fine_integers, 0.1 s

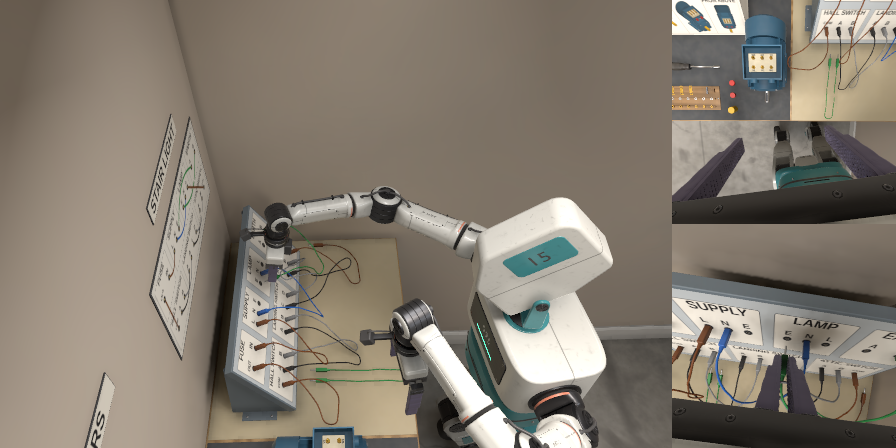R 628 -395 1041, 16 -2 -99, -14 -99 -1, 10. L 366 74 1229, 0 0 -100, 0 -100 0, 128. Base. Camera 580 608 2427, -9 -64 -76, -99 17 -2
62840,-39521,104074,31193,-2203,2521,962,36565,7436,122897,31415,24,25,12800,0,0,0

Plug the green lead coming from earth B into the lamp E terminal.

63405,-39653,103673,31115,-2190,2575,0,36544,7436,122904,31407,26,11,12800,12,-6,4
